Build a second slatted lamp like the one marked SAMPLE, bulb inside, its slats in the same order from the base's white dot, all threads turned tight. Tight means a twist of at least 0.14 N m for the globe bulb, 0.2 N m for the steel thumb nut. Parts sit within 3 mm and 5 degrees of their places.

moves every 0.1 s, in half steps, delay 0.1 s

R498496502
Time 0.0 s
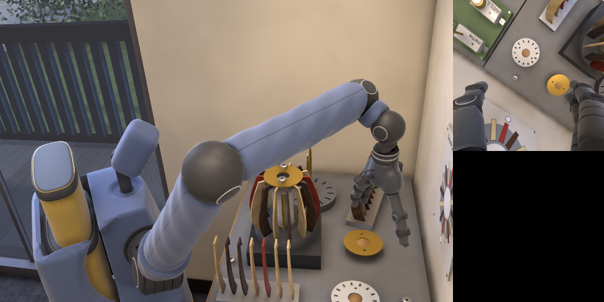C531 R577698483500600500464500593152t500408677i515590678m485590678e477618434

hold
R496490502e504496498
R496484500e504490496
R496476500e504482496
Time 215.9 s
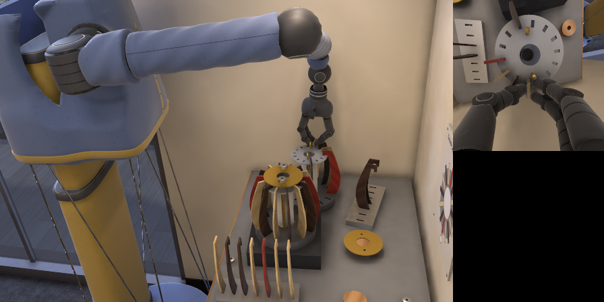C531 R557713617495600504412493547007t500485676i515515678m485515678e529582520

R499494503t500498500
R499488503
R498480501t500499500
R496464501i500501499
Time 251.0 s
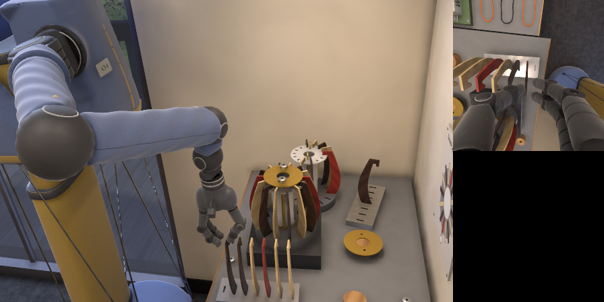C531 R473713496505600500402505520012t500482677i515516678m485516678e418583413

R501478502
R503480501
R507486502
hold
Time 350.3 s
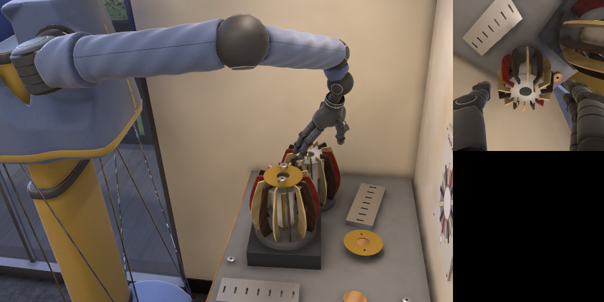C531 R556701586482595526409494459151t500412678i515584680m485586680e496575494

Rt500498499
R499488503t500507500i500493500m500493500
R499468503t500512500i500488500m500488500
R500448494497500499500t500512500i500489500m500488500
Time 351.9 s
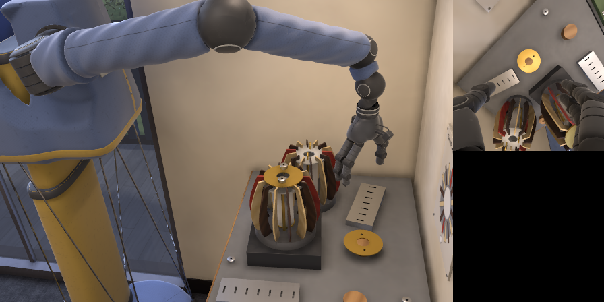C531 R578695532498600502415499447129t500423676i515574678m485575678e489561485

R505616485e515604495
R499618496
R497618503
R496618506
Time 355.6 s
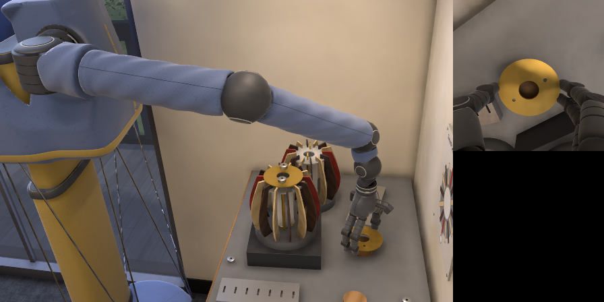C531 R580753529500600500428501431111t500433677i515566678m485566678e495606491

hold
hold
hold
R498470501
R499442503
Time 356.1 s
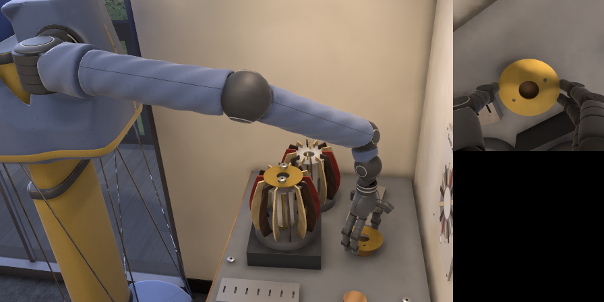C531 R580753529500600500428500431111t500433677i515566678m485566678e495606491

R499408503
R495388504
R497370503
R497366503
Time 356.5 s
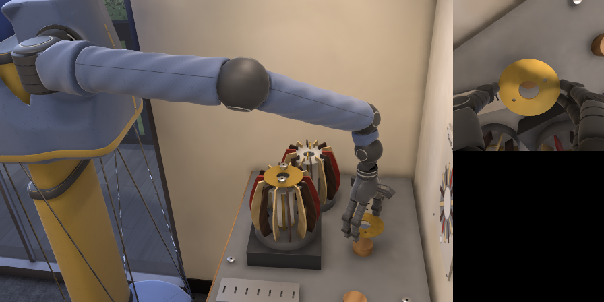C531 R580736529501600500427501431111t500433677i515566678m485566678e493594486

R499366504
R498366507e492420501
R490370520
R482376540501502502500
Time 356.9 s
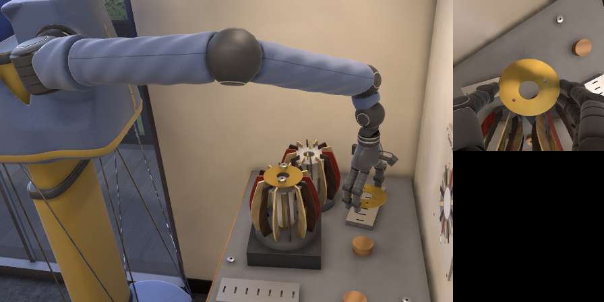C531 R580709529501600500427501431111t500433677i515566678m485566678e490576481

R469402568501504502500
R460428597502506499500
R454462616502506499500
R450482622502506499500
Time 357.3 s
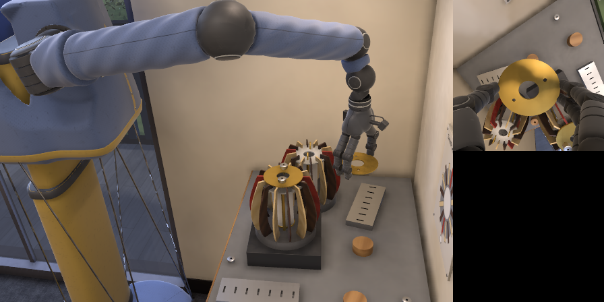C531 R574688542502600501426502433111t500433677i515566678m485566678e488563482

R448494624502506499500e518504538
R450498622504506499500e518506540
R448498622504506499500
R447498620504508499500
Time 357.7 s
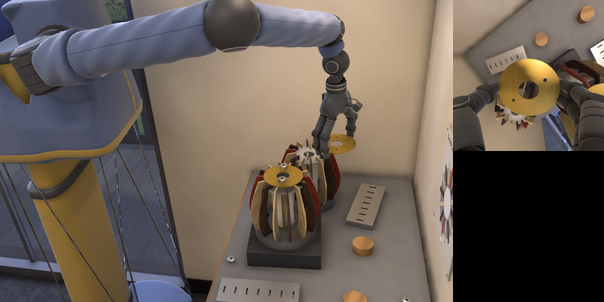C531 R564686568504600503422504437111t500433677i515566678m485566678e491563490

R447502620504508499500
R450512617503506497500
R459540599501504497500
R469566575502504499500e523550547
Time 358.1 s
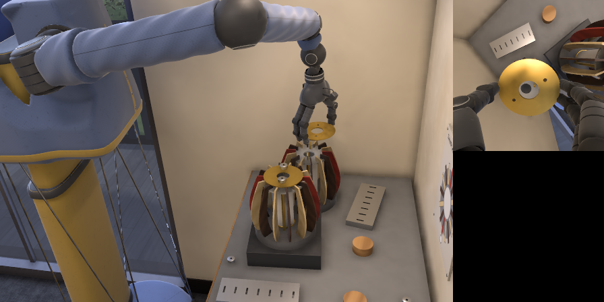C531 R553688593506600504419507442111t500433677i515566678m485566678e496566501

R484570539e516550526
R493560511e509546507
R497548499e506538504
R497534499e504526505
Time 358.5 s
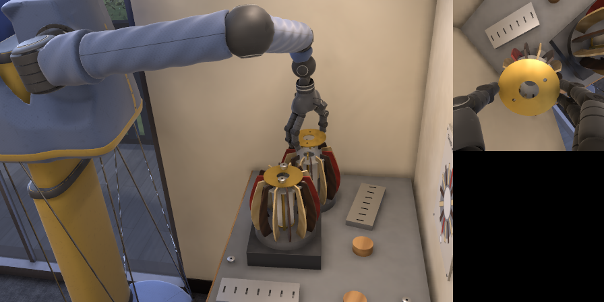C531 R549702603506600505418507443111t500433677i515566678m485566678e500575508

R499516503
hold
hold
hold
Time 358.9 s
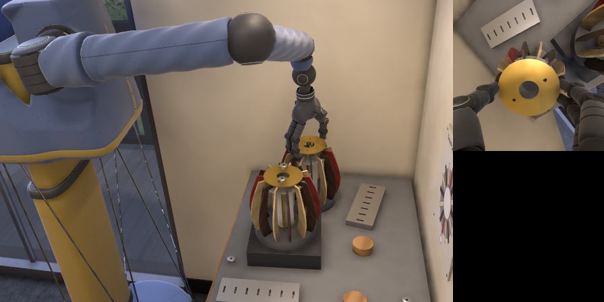C531 R549707603506600505418508443111t500433677i515566678m485566678e500578509

hold
R499498503
R497502503
R498502505
R499502503
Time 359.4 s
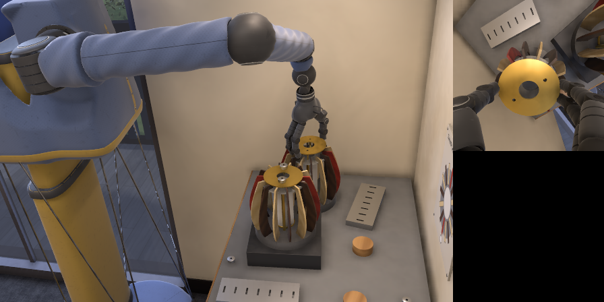C531 R549708603506600505418508443111t500433677i515566678m485566678e500579509

R499504503
R498506501
R497508503
R499508503
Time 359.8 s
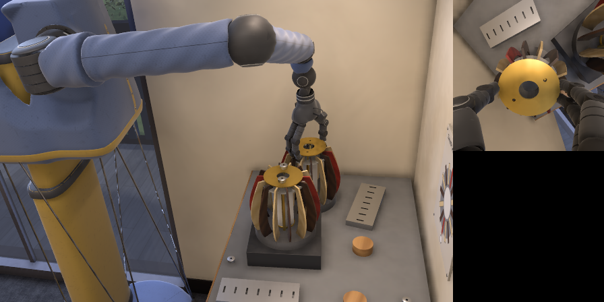C531 R549710603506600505418508443111t500433677i515566678m485566678e501580509

R499506503
R498504501
R496502501
hold
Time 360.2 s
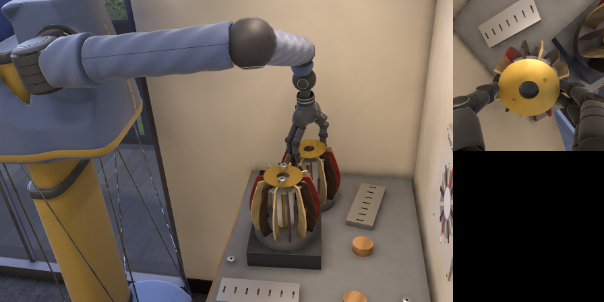C531 R549712603506600505418508443111t500432677i515566678m485566678e501581509

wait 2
R499500503t500508501i500494501m500494501
Rt500501500i500500501m500500501
Rt500499500i500502500m500502500
Rt500497500i500502500m500502500
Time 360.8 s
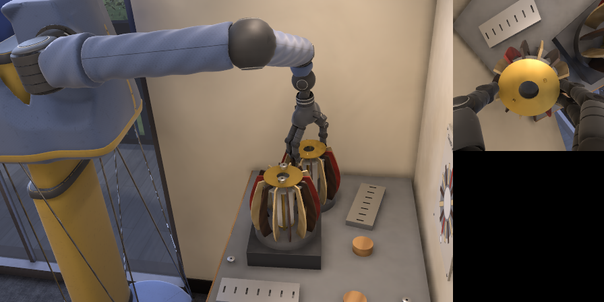C531 R549712603507600506418509443113t500432677i515567678m485567678e501582509

Rt500496500i500503500m500503500
Rt500494500i500504500m500504500
Rt500495500
Rt500496500
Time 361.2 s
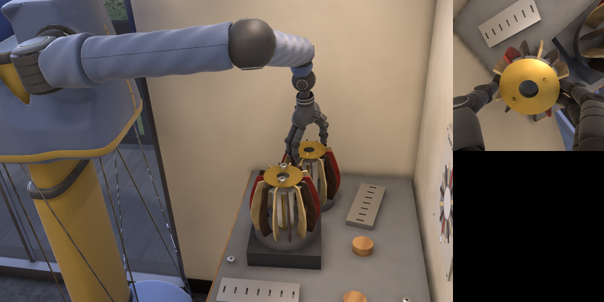C531 R549712603506600505418508443120t500428677i515570679m485570679e501582509

hold
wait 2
R499496503
R499488503t500501500
R497478503
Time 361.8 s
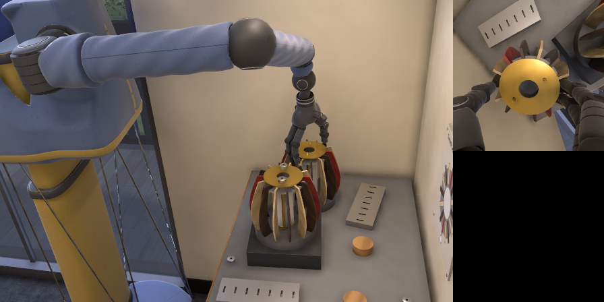C531 R549712603506600505418508443125t500424677i515572679m485572679e501582509

R497468503t500502500
R499460503
R499462503
R497472503
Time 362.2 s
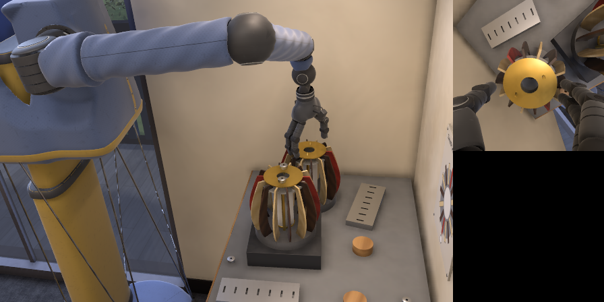C531 R549706603506600505418508443123t500426677i515572679m485572679e500578509

R497482503
hold
hold
hold
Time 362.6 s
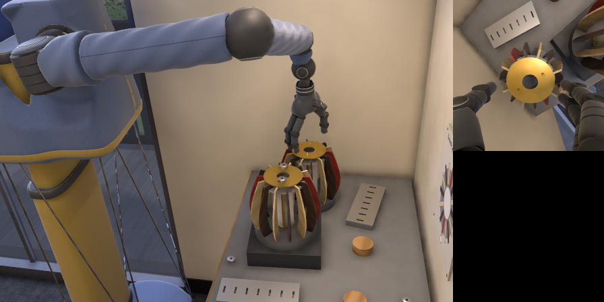C531 R549702603506600505418508443123t500426677i515572679m485572679e500576508

hold
R498476501t500504500i500497500m500497500
R496452501t500512500i500489500m500489500
R490426495500498500500
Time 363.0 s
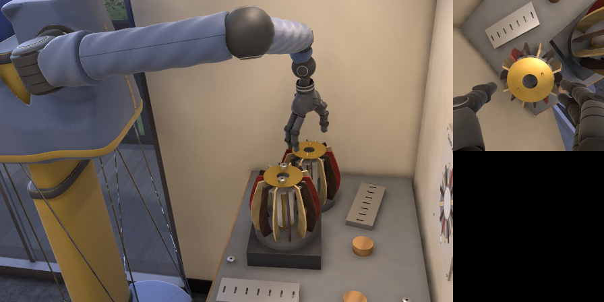C531 R549699603506600505418508443120t500428677i515570679m485570678e500575508

R480416486500496500500t500509500i500489500m500489500e484444478
R460422465498490501500t500505500i500489500m500489500e476444457
R443442446498486501500t500504500i500489500m500489500e470460434
R429464432499482503500t500505500i500489500m500489500e466472423
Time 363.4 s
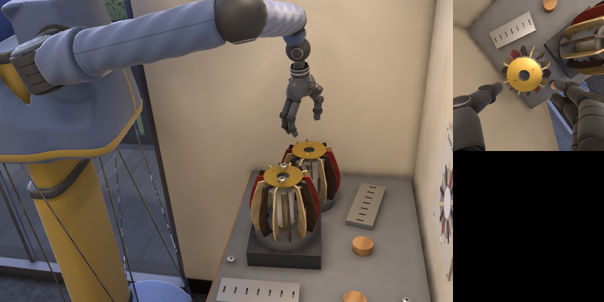C531 R543683597506600505421508439094t500439677i515556678m485556678e496563502

R422480424498480505500t500508500i500489494m500488493
R419490420497480503500t500509500i500488489m500488489
R417496421497480503500t500509500i500487483m500487483
R415498422497480503500t500511492i500489487m500489488
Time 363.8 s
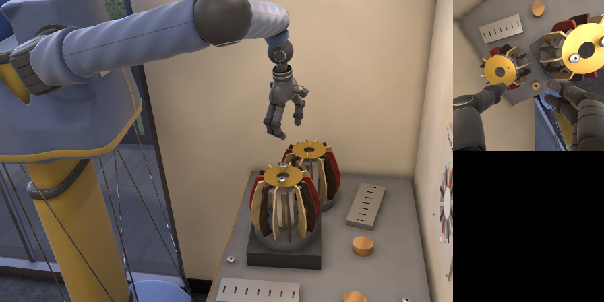C531 R527679580505600505431507428070t500448677i515540671m485540670e487558484

R415500422497480503500t500512487i500490493m500490493e451492420
R416500419497478503500t500512484i500497498m500498498e446488424
R416500419495478504500t500511488i500495499m500495499e444496420
R416498419495480504500t500508494e442502421
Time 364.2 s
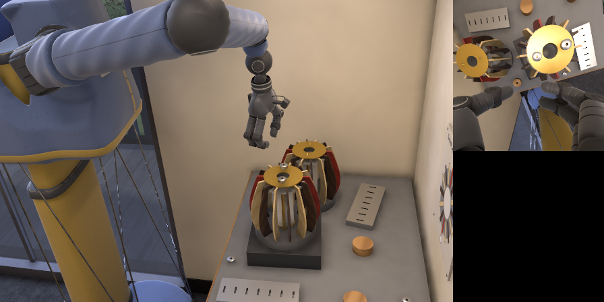C531 R509680562503600504443505418044t500463662i515530661m485530661e476555466

R416500419497480503500t500506498e436502421
R416500419497480503500t500501503i500499500m500499500e430502421
R416504419495480504500t500496503i500497499m500497499e430508423
R420516422495480504500t500502500i500499500m500499500e432518428
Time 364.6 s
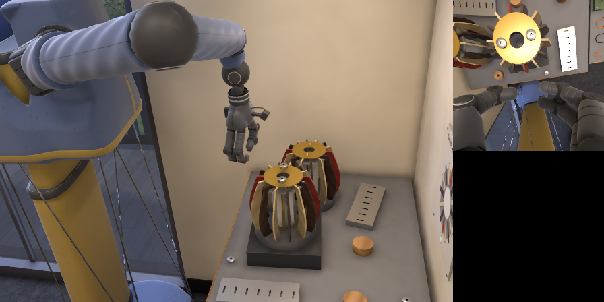C531 R491680544502600502456503410035t500469660i515527660m485527660e462555449

R424534429497480503500e436530433
R438562444497484503500e455548446
R455582457496490501500t500502499m500501500e476562462
R472600474498494501500e494574477
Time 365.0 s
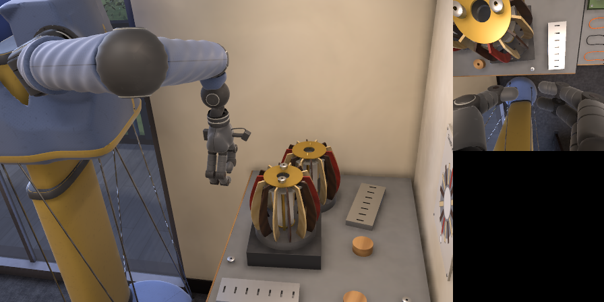C531 R476690530500600501468501405032t500471659i515526660m485526660e450561435

R483608487498496501500e509578488
R492612496e515582495
R496612501e515586499
R496614501e513586502
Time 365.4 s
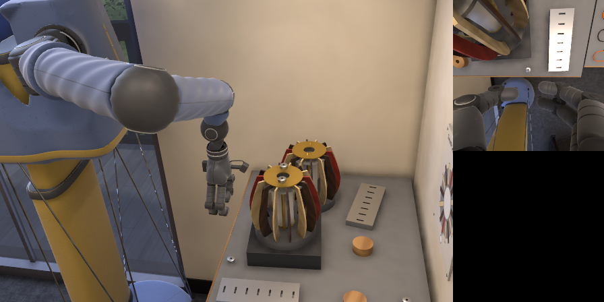C531 R474714527499600500470499405032t500472659i515526660m485527660e452577434

R498614501e512582504
R499612503
R499610503
R501600502e502572506
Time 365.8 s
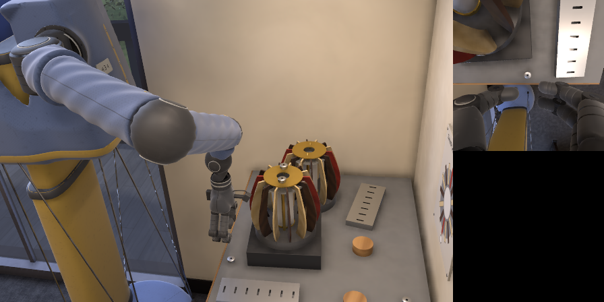C531 R473739526499600499470499405032t500472659i515526660m485527660e457594436

R501590502501500497500e500562506
R501568502e485562495
R499544503e474560488
R498520501e476538485
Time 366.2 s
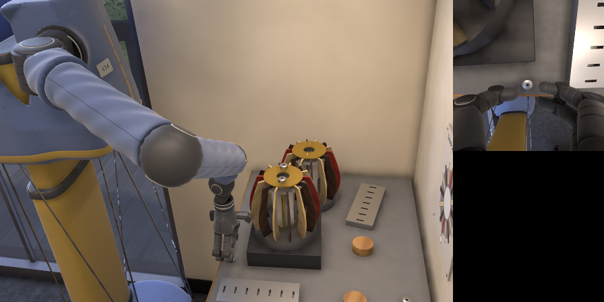C531 R473757526499600499470499405032t500472659i515526660m485527660e458609438

R499504503e486514490
Re491504493
hold
R499500503
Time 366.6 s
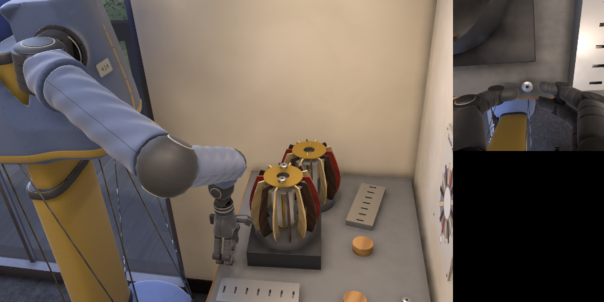C531 R473759526500600500470500405032t500472659i515526660m485527660e456614437

R500514506
R501528508
R500532506
R497528503
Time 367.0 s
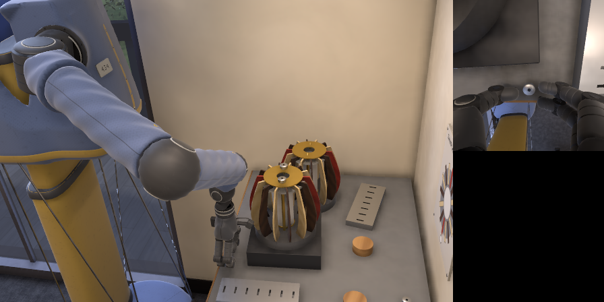C531 R474763527500600500470500405032t500472659i515526660m485527660e456616438

R497518503
R499510503
R499504503
hold
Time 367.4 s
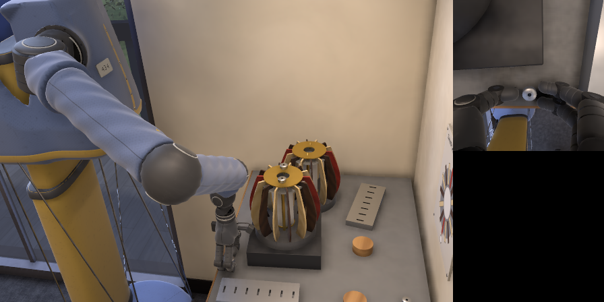C531 R474767527500600500470500405032t500472659i515526660m485526660e456620439

hold
Rt500508500i500492500m500492500
Rt500512500i500488500m500488500
Ri500489500m500488500
Rt500507500i500495500m500495500
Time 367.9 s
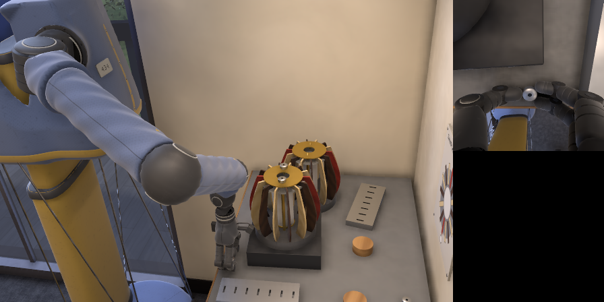C531 R474767527500600500470500405016t500480658i515519660m485519660e456620439

Rt500498499i500498499m500499499
Rt500505494i500492495m500493495
Rt500512490i500487492m500488492
Rt500515490i500487492m500487493
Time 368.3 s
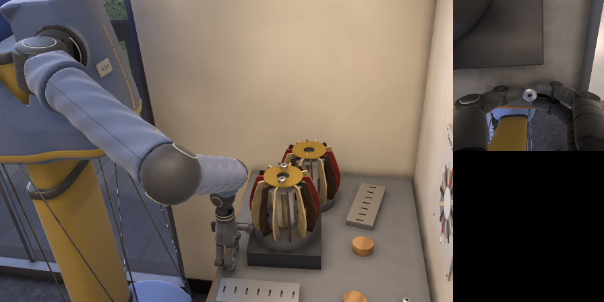C531 R474767527500600500470500405013t500480657i515516659m485516659e456620439

Rt500516492i500486493m500486494
Rt500515493i500486494
R499490503
R499480503
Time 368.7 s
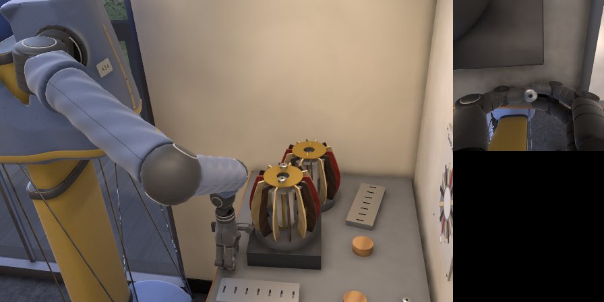C531 R473767527500600500470500405011t500482656i515516659m485515659e456620439

R499474503
R499474503t500513494i500487493m500488494
R499480503t500512494
Ri500488494m500489495
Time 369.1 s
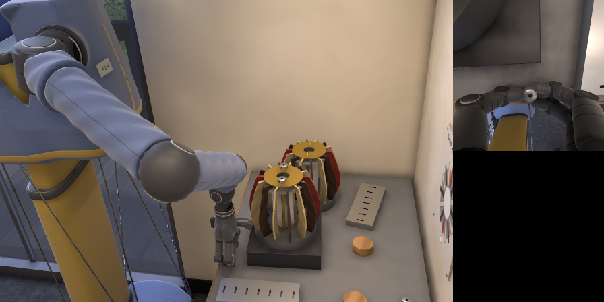C531 R474762527500600500470500405011t500482657i515516659m485515659e456617438

Rt500512494
hold
hold
R498474501t500511495
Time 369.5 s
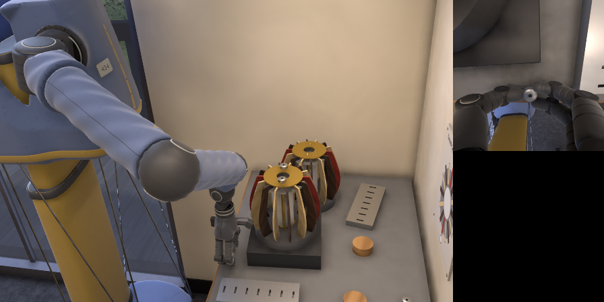C531 R474762527500600500470500405011t500481657i515515659m485515659e456617438

R498446501m500490495e496462489
R499414503i500489495e495442487
R498390505e491430482
R498376505e490420482
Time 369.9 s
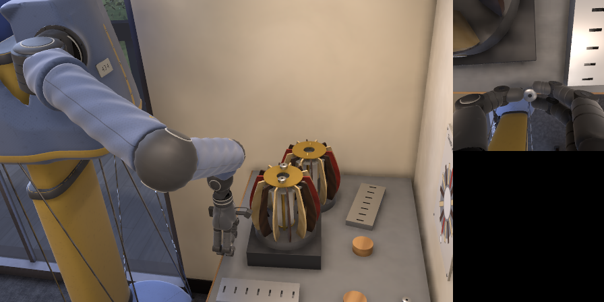C531 R474749527501600500470500405012t500481657i515515659m485515659e456610436

R497372503
R499368503
R499368503e480414486
R502370506499498503500e485410495
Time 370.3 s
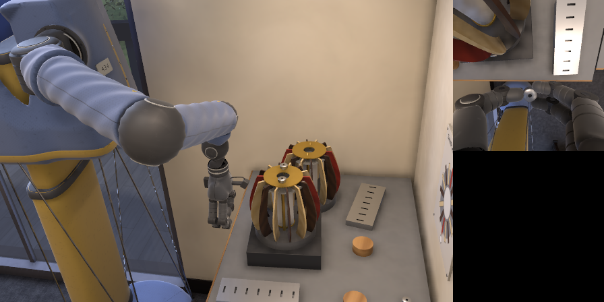C531 R473721527501600500470501405012t500481657i515515660m485515659e453592433

R508372512499494503500e487414498
R528382531499486503500e505422515
R548398551499476503500e530430538
R571428570499464503500e559448564
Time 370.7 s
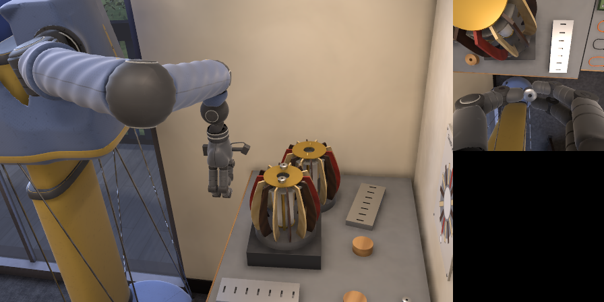C531 R478696531501600500477501403012t500481657i515515660m485515659e451574433

R585458585499456503500e573466576
R591482589498452501500e578484583
R591490589500452500500e572492585
R591496589500452500500t500510495e569496586
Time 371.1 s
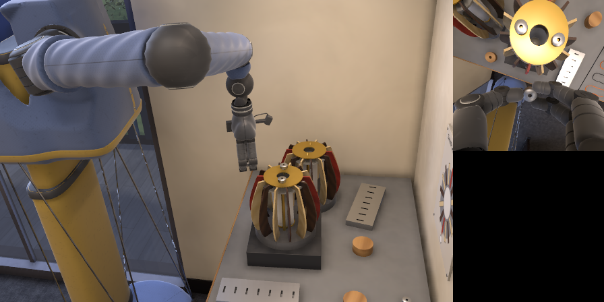C531 R496688548500600499510499401012t500481657i515515660m485515659e467565450

R591496589501452497500e562498586
R591496591501450497500e559498589
R591496591501452497500e556500593
R591498589501452497500e550498595
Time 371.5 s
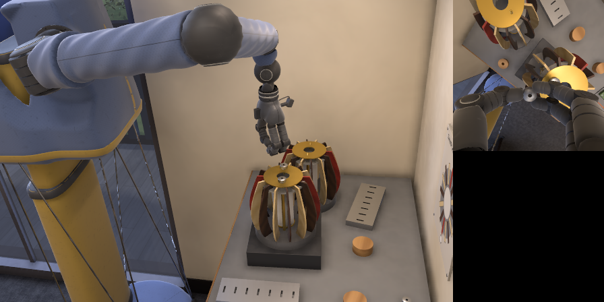C531 R516688567499600499545500411012t500481657i515515660m485515659e482563471

R591500589501452497500
R591506589499452498500
R588516586499454498500
R571544568501462497500
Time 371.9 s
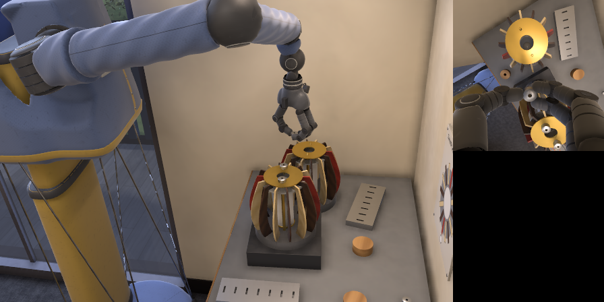C531 R537689586499600499574500433012t500481657i515515660m485515659e493562493

R548568547501474497500
R525572523501486497500
R506562506
R497546499
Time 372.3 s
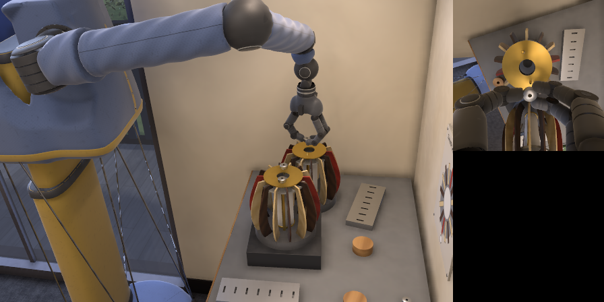C531 R546703595499600499584501446012t500481657i515515660m485515659e499570508

R496536499
R498518501
hold
hold
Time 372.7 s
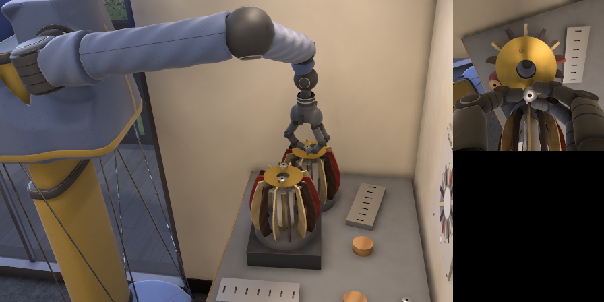C531 R546709594500600500584500446012t500481657i515515660m485515659e500575509

hold
R499500503
R499502503
R499506504
R501506504
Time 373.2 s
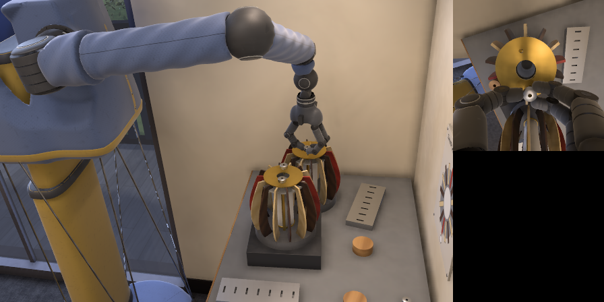C531 R546710594500600500584500446012t500481657i515515660m485515659e500575509

R499504503
R499504503
R499504503
R499504503
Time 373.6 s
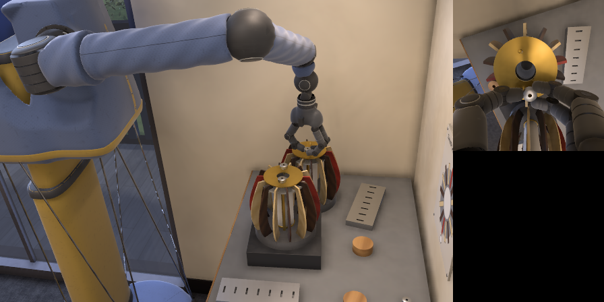C531 R546712595500600500584500446012t500481657i515515660m485515659e500577509

R498504501
R498504501
R499504503
hold
